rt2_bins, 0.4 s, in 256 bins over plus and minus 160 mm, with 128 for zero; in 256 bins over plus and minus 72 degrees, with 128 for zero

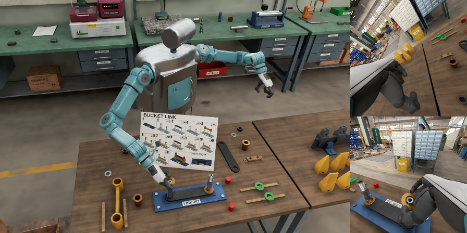R 565 -444 143, 29 57 -77, 89 -45 0, 26, tips 17 19 106, 16 75 107, 7 45 64. L 521 322 272, 0 0 -100, -100 7 0, 33, tips 15 -14 109, 15 -80 110, 7 -44 74. Base. Camera 1123 -939 1118, -58 53 -62, 67 75 2

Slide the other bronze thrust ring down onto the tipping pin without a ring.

0 128 128 111 128 128 128 227 128 128 128 128 128 128 128 128 128 128 128 128 128 128 128 168 128 128 128 128 128 128 128 128 128 128 128 128
